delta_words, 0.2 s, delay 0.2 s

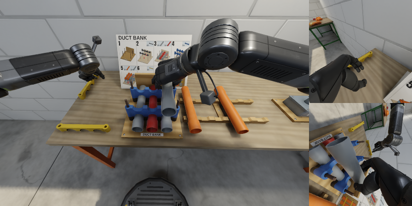R 50 265 326, 13 81 57, -99 14 3, 35, tips 16 22 124, 24 72 126, 6 72 125, -10 43 56, -22 42 51. L -305 333 481, 15 88 45, 95 0 -31, 30, tips 15 -24 124, 24 -69 126, 6 -69 126, -10 -40 66, -21 -39 60. Base. Head 1 39. Camera 448, 0 76 65, 100 0 0

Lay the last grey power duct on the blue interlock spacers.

R right 1 down 1 tipaway 0 close 15t502531490i498483496m500485495r500500500l501500500 L left 80 down 26 away 53 tipaway 1 ccw 15 open 1t500501501i499499500m500499500r500500500l500500500 B500500500 E499499
